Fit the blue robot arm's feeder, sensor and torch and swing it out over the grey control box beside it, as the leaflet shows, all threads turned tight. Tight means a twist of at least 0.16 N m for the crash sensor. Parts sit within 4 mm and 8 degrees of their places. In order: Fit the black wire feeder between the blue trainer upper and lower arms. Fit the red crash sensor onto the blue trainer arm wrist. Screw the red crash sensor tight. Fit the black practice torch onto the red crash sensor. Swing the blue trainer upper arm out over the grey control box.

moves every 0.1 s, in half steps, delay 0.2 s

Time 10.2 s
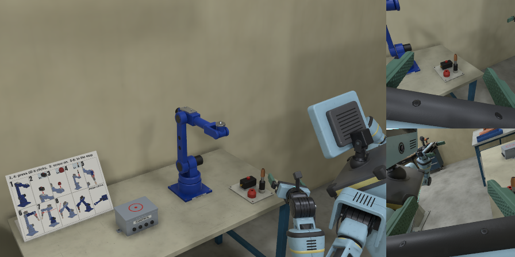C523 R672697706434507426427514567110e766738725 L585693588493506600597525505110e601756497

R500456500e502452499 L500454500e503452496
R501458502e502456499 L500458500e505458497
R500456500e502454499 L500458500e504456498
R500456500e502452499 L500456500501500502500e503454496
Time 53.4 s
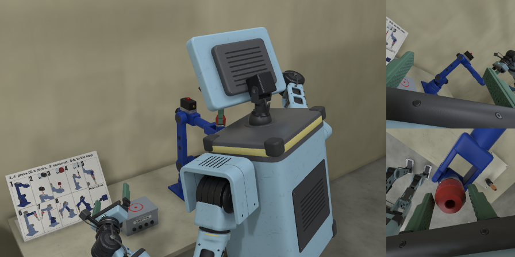C523 R529663653501600498490502599054e603624661 L430677533490481598582443498110e497720447

R500500500500390500500e501506502
R500500500500388500500
R500500500500388500500
R500502500500388500500e498504501
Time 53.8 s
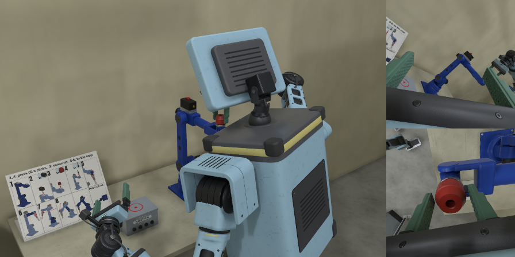C523 R529663653501600499420502559054e602626662 L430677533490481598582443497110e497720447

R500500500500388500500
R500498500500388500500
R500502500500406500500
R500500500500450500500
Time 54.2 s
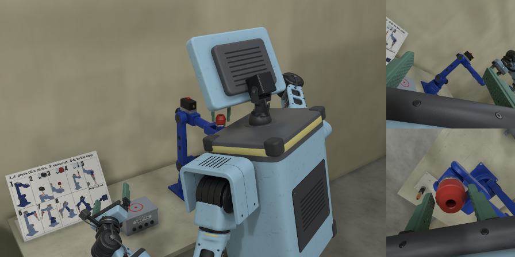C523 R529663653501600499402501480054e602628662 L430677533490481598582443497110e497720447

hold
R500500500500498500500
R500500500500500500460
R500500500500500500460
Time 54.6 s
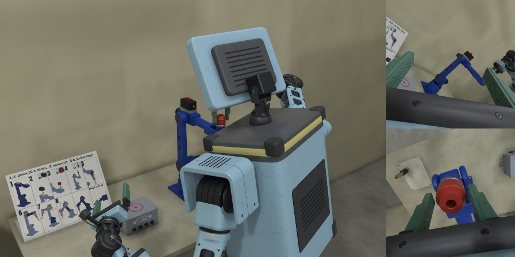C523 R529663653501600499414500449054e602628663 L430677533490481598582443497110e497720447

R500500500500500500460
R501500502500500500490
R501500502500518500490
R501500502500560500490e501490497
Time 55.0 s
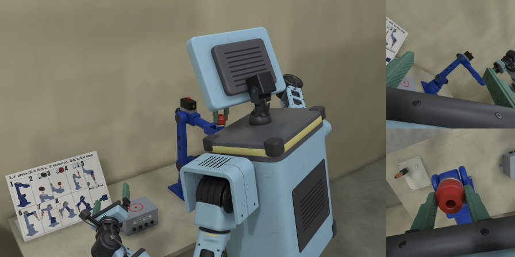C523 R529663653501600499414500449042e602628663 L430677533490481598582443497110e497720447

R501500502500596500500
R501500502500610500500
R501500502500612500500e501490497
R501500502500614500500
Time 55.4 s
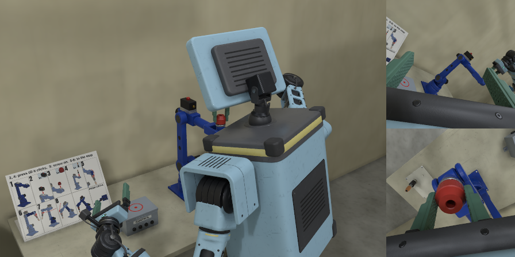C523 R529663653501600499400501496042e602627662 L430677532490481598582443497110e497720447

R501500502500614500500
R501500502499612498500
R501500502499612498500e503488496
R503500501500614500500
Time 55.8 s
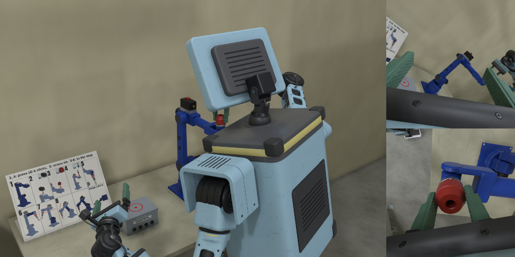C523 R529663653501600499430502572042e602626662 L430677533490481598582443497110e497720447

R503500501500614500500
R503500501499612498500
R503500501499612498500e501490497
R503500501499612498500
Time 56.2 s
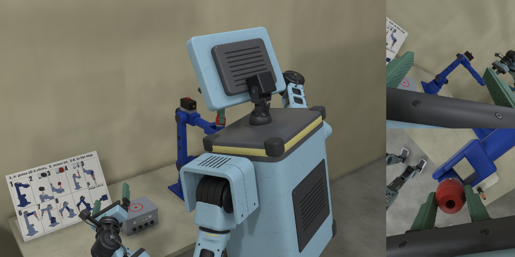C523 R529664653501600499507501600042e603624661 L430677533490481598582443497110e497720447

R503500501500612500500
R503500501500612500500e503490496
R503500501500612500500
R502500499500612500500e505486496
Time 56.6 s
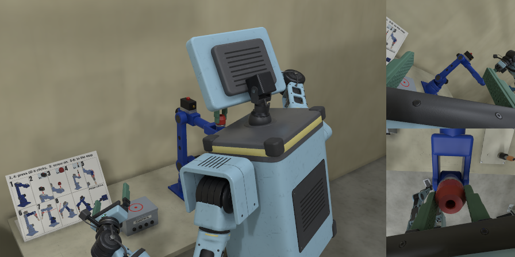C523 R529664653501600499584500554042e603622661 L430677533490481598582443497110e497720447

R503500501500612500500
R503500501500612500500
R503498501500612500500
R501498502500612500500e503488496
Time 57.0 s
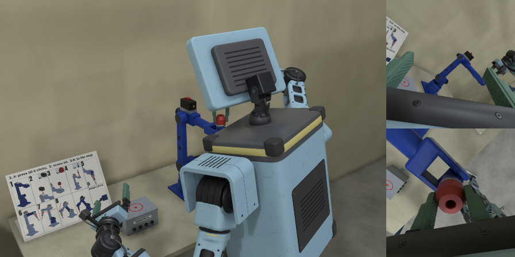C523 R529664653501600499599499483042e604620660 L430677533490481598582443497110e497720447

R501498502500596500500
R501498502500552500500
R501498502500516500500
hold
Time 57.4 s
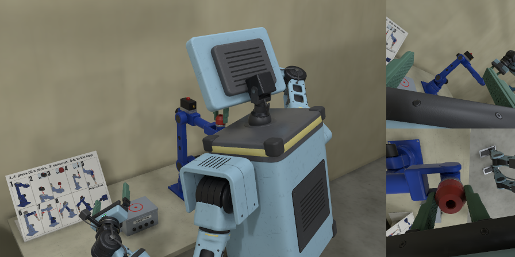C523 R529664653501600499562498422042e604619660 L430677532490481598582443497110e497720447

hold
R501498502500498500512
hold
hold
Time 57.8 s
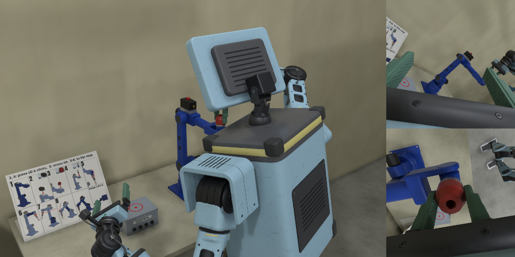C523 R529664653501600499560498420042e604619660 L430677533490481598582443497110e497720447

hold
R499500498500482500500
R499500498500440500500
R500502500500404500500e498502501
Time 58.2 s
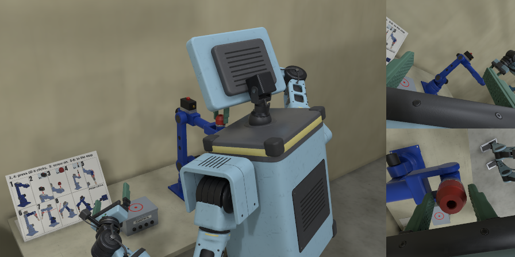C523 R529663653501600499562498421054e604619660 L430677533490481598582443497110e497720447

R500502500500390500500
R500500500500388500500
R502500499499388498500
R500500500500390500500
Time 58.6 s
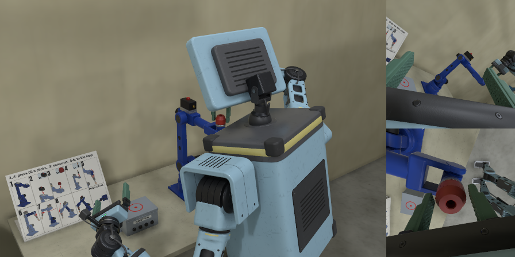C523 R529664653501600499598499479054e604620660 L430677533490481598582443497110e497720447

R500500500500390500500e503502501
R500500500500388500500
R500498500500388500500
R500500500500388500500
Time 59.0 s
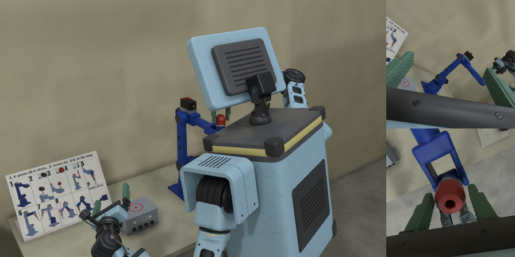C523 R529664653502600499581500558054e603622661 L430677533490481598582443497110e497720447

R500500500498388501500
R500500500500388500500e501506502
R500500500500390500500
R500500500500388500500
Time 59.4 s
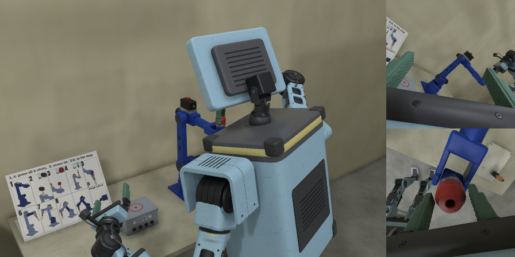C523 R529664653501600499500501600054e603624661 L430677533490481598582443497110e497720447

R500502500500388500500e496506502
R500500500500388500500
R500498500500388500500
R500500500500390500500e498504501
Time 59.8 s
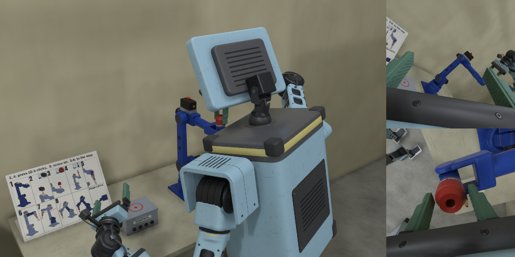C523 R529664653501600499426502567054e602626662 L430677533490481598582443497110e497720447

R500502500500390500500
R500500500500388500500
R500502500499388498500
R498500501499406498500e498500501
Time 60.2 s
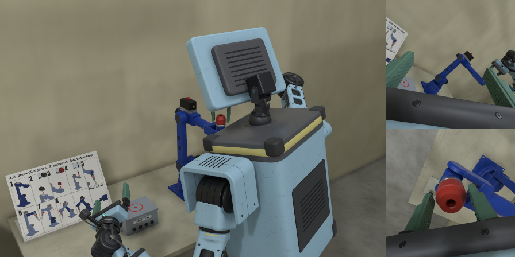C523 R529664653501600499400501501054e602628662 L430677533490481598582443497110e497720447

R500500500500448500500
hold
hold
R500500500500500500460
